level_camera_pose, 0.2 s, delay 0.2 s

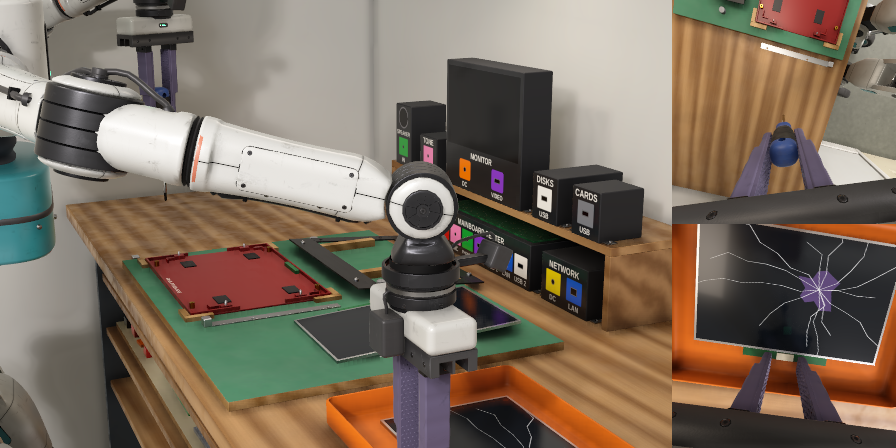R 73 470 885, 1 100 1, 37 0 -93, 36. L -314 266 1807, 0 100 0, -70 0 -71, 31. Base. Camera 489, 0 25 97, 100 2 0
R518618471501600501537500407036 L421566702500600500430500429031 B500500500

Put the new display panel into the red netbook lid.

R518609478501600500546499411036 L421566702500600500430500429000
